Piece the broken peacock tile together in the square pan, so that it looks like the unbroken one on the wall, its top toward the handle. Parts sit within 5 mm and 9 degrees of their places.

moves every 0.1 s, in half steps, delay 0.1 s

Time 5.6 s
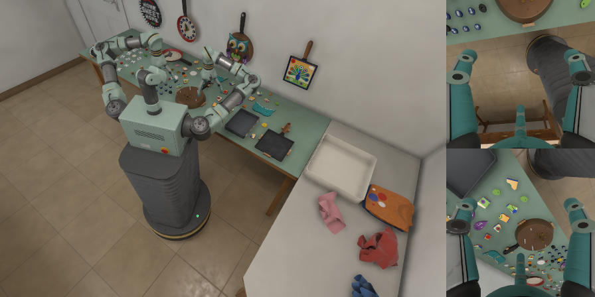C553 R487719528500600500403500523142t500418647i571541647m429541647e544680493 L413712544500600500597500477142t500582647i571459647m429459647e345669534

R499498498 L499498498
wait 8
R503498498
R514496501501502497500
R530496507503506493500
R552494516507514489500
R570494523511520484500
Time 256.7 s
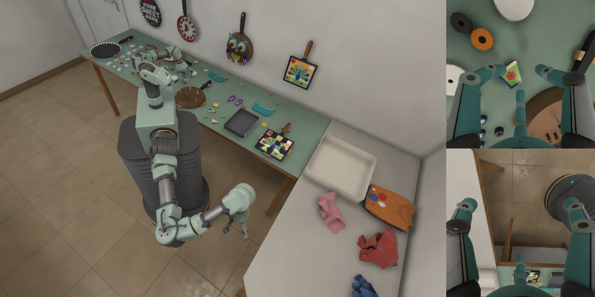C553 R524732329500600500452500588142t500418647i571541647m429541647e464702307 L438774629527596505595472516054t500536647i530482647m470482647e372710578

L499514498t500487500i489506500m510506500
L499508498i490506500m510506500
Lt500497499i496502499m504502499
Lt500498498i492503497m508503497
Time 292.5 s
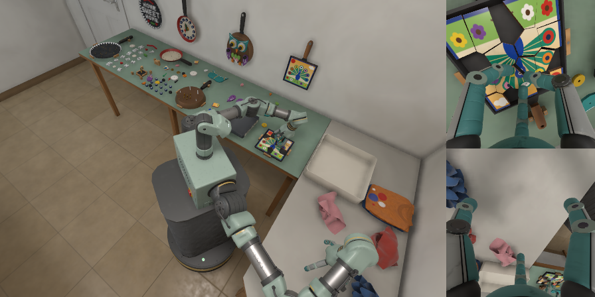C553 R612732289500600500431500573142t500418647i571541647m429541647e559703252 L603772474477597510411475538027t500514643i524492646m477492646e547708480

hold
hold
L496498500
hold
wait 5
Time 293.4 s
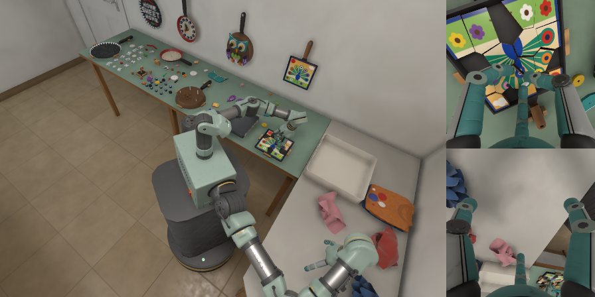C553 R612732289500600500431500573142t500418647i571541647m429541647e559703252 L602772474477597510411475538027t500514643i524492646m477492646e546708480

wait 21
L496496505490500499500
L495498508482500497500
L495498510475500497500
L495498508473500498500
L494498509473500498500
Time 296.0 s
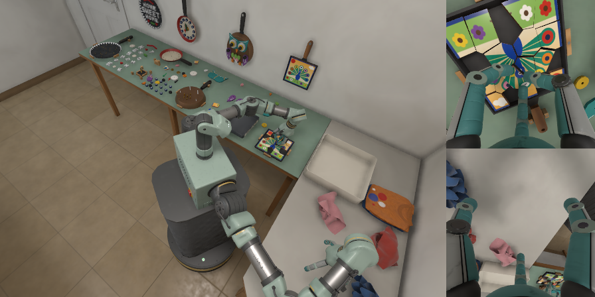C553 R612732289500600500431500573142t500418647i571541647m429541647e559703252 L602772475478598500411480541027t500514643i524492646m477492646e544709483

L495500508475500497500
L496502505
L497504502492500498500
L496504500
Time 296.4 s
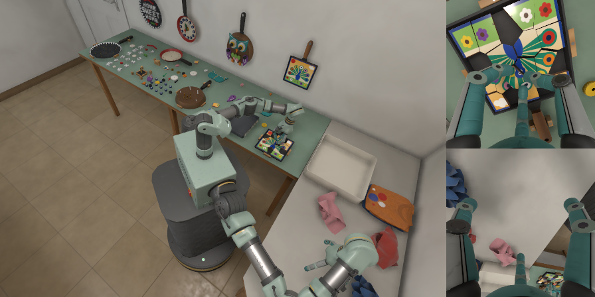C553 R612732289500600500431500573142t500418647i571541647m429541647e559703252 L602773476479597487411487543027t500514643i524492646m477492646e543711484

L496506500
L494502501
L495500503
L493498504
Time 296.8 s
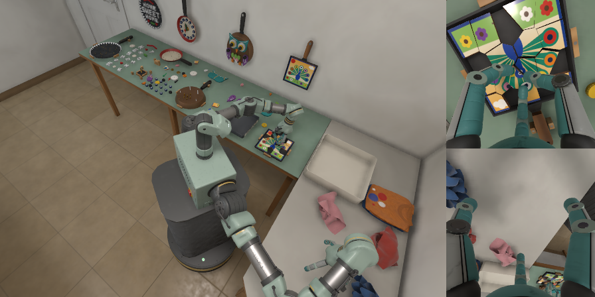C553 R612732289500600500431500573142t500418647i571541647m429541647e559703252 L602774476480597486411487543027t500514643i524492646m477492646e543712485

L493498504
L494498501508500502500
L496500498515500502500
L499500494523500503500
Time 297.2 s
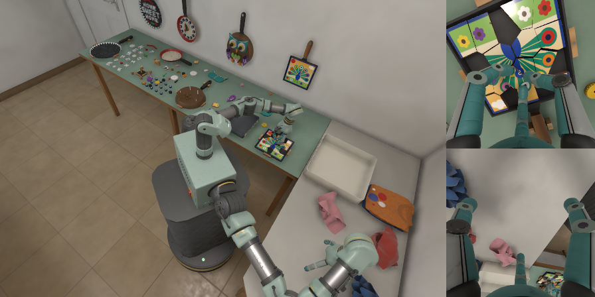C553 R612732289500600500431500573142t500418647i571541647m429541647e559703252 L601774477479597487411487543027t500514643i524492646m477492646e543712485

L499502494523498503500
L498502492523500503500
L498502492521500504500
L497502495518500503500
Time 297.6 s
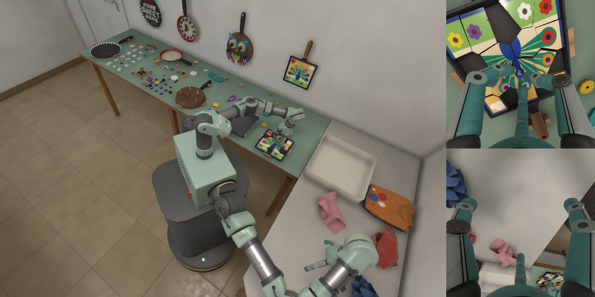C553 R612732289500600500431500573142t500418647i571541647m429541647e559703252 L602775476477597501411479540027t500514643i524492646m477492646e545711482

L498502497513500502500
hold
L497498499503500501500
hold
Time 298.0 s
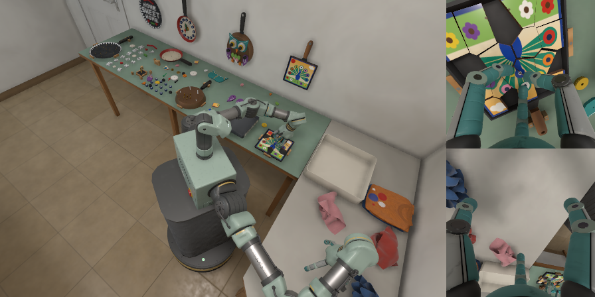C553 R612732289500600500431500573142t500418647i571541647m429541647e559703252 L602776475476597510411474538027t500514643i524492646m477492646e546710480

hold
L496498500
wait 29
L494498501t500501500i485505495m514504494
Lt500504501i489502496m510502496
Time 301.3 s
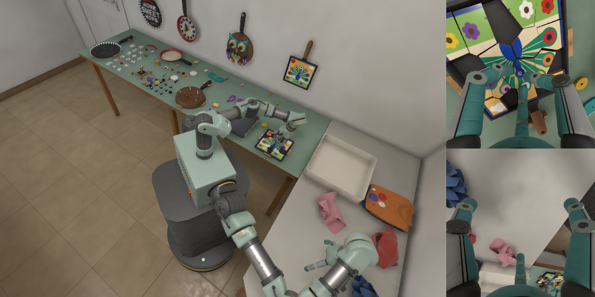C553 R612732289500600500431500573142t500418647i571541647m429541647e559703252 L602776475476596510411474538027t500514643i524492646m477492646e546710480

L492498502t500511503i498498499m502497499
Lt500515503i503494500m496494500
Lt500512502i504494500m495493500
L496494500t500507501i503493501m496493501
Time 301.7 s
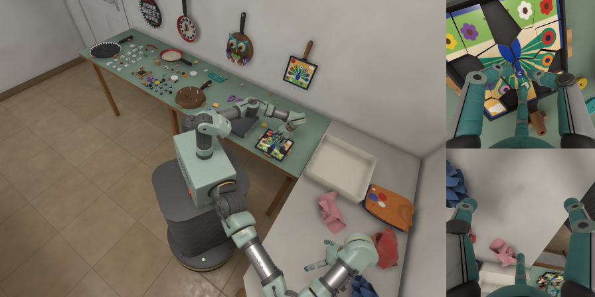C553 R612732289500600500431500573142t500418647i571541647m429541647e559703252 L601776476476596510411474538037t500527646i525489646m476489646e546710481

L496486500i501496501m497494501
L496476500m498495501
L496458500500502500500m500499500
L492438502499506498500t500503500i503499500m498499500
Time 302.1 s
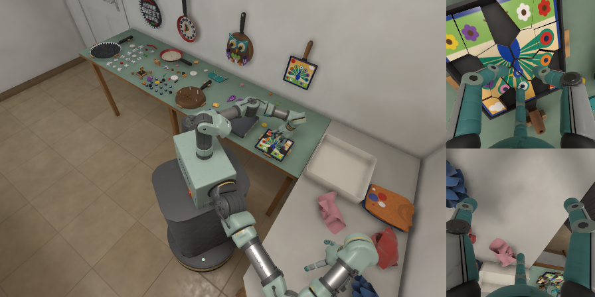C553 R612732289500600500431500573142t500418647i571541647m429541647e559703252 L601774476476596510411474538047t500531646i527484647m472483647e546709481

L482418509499512498500m498500500
L463408516499518498500t500503500
L430414531499526498500
L399430545498532497500
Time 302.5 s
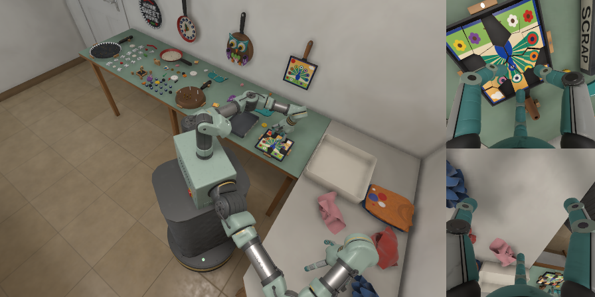C553 R612732289500600500431500573142t500418647i571541647m429541647e559703252 L597759477478597512414475545052t500534646i530483647m471483647e540697489

L373458556496534498500
L361480561497534499500
L358496563498534501500e376504589
L358500563500536500500e372506578
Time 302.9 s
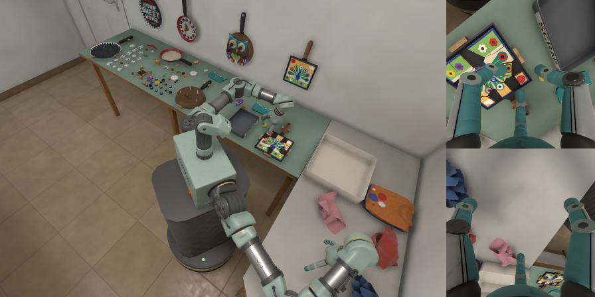C553 R612732289500600500431500573142t500418647i571541647m429541647e559703252 L575752487482597515425477563052t500534647i530483647m471483647e518694508

L360500562500536500500e361500568
L357500561500536500500e358498555
L357498561498534501500e352500545
L358496563500534500500e343500534
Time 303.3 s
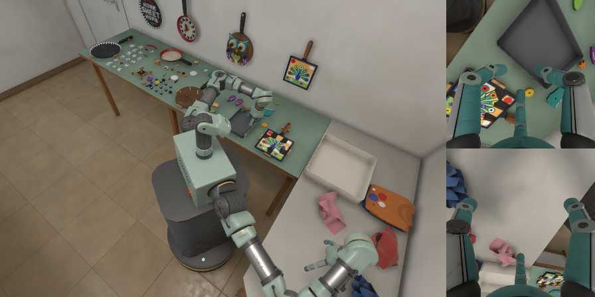C553 R612733289500600500431499573142t500418647i571541647m429541647e559703252 L550753498487597519441477578052t500534647i530483647m471483647e491694519

L359498564501534502500
L358500563503534501500
L360498562503534501500
L361504561504536502500
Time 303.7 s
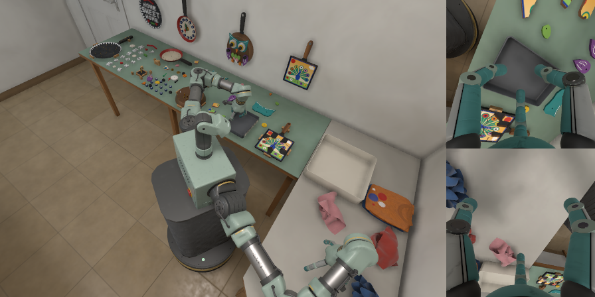C553 R611732289500600500431500573142t500418647i571541647m429541647e559703252 L528752508491597521457477587052t500534647i530483647m471483647e468695522

L372522554504536502500
L388542547504534502500
L420562534504532502500
L450570521505528504500
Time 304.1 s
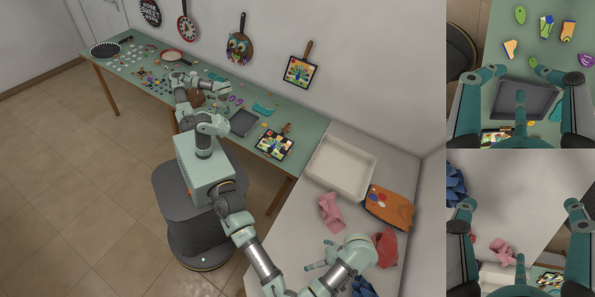C553 R611732289500600500431500573142t500418647i571541647m429541647e559703252 L505756518495597525477475594052t500534647i530483647m471483647e439701517

L477566509504522502500
L490552503503514501500
L496530500
hold
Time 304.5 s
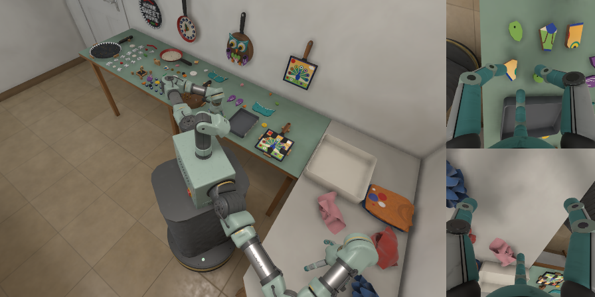C553 R611732289500600500431500573142t500418647i571541647m429541647e559702252 L499768521498596527492473596052t500534647i530483647m471483647e431704514

L497500499500500500500
hold
hold
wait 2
L500498500
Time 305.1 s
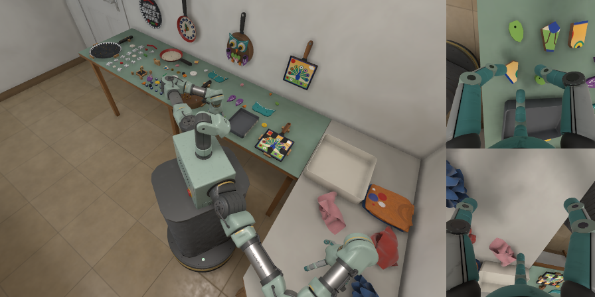C553 R612732289500600500431500573142t500418647i571541647m429541647e559702252 L498770521498596527493473596052t500534647i530483647m471483647e430704514

L502498499
hold
hold
hold
L496508498
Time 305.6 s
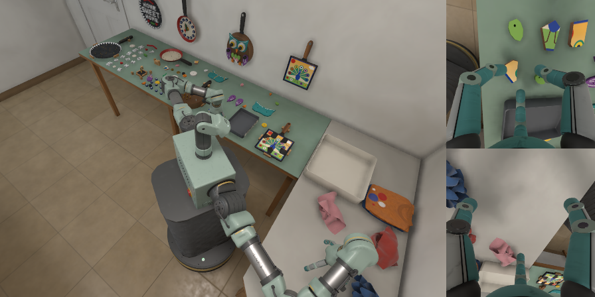C553 R611732289500600500431500573142t500418647i571541647m429541647e559702252 L499770521498596527493473596052t500534647i530483647m471483647e431704514

L496518498
L496526498
L497528499
L497526499
